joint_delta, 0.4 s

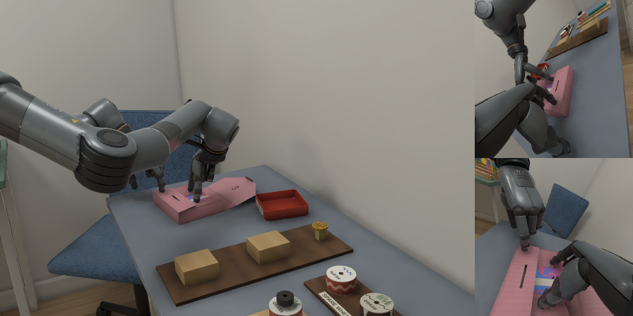R joints 34 55 -38 96 92 -68 -28, 542 -190 32, -26 7 -96, 45 89 -6, 44, tips 17 6 126, 27 87 128, 6 45 63, -14 42 56. L joints 41 35 -68 116 27 -59 30, 461 -83 41, 9 -1 -100, -55 83 -5, 49, tips 17 -2 123, 28 -90 125, 6 -44 75, -13 -40 67. Torso joints 647. Base. Camera -36 -1189 511, 55 77 -33, 80 -60 -6

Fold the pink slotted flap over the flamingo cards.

R503498494496495495502499t500500500i500501500m500499501r500500500 L497495498492492498508499t500499500i500501501m500500501r500501500 B500500500
